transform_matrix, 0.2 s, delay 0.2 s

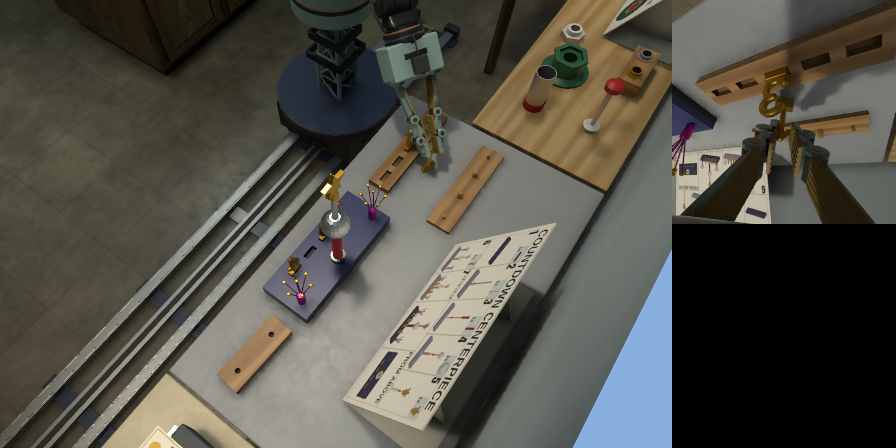R 663 -471 80, 59 -33 -73, 49 87 0, 18. Base. Camera 980 -1179 1077, -32 36 -87, 79 61 -4
matrix: -0.640 0.486 0.595 0.663 0.353 0.874 -0.334 -0.471 -0.682 -0.004 -0.731 0.080; gripper: 0.018
base: 0.000 0.000 0.000

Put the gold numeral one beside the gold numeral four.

matrix: -0.637 0.483 0.601 0.656 0.355 0.876 -0.327 -0.474 -0.685 0.005 -0.729 0.115; gripper: 0.015
